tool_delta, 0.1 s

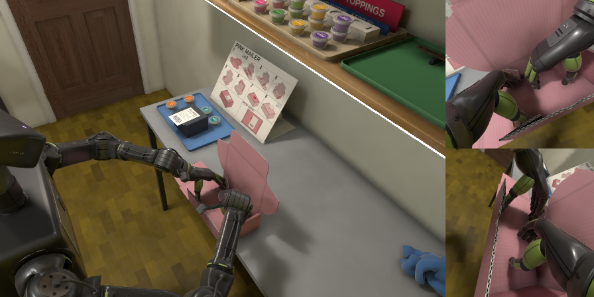R 13 957 697, 3 100 1, -19 0 98, 54, tips 16 13 124, 21 81 125, 4 81 125, -12 81 121, -27 83 109. L -41 947 766, 23 94 -25, -86 8 -50, 88, tips 15 3 125, 21 -100 125, 4 -100 126, -13 -101 122, -28 -100 105. Base. Camera 1775, 0 68 73, 100 0 0

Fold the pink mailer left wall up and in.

R499498512500500500485t497506500i500499501m500500500r500500500l500500500 L476500489500500500507t504507499i499500500m501498499r500500500l500500500
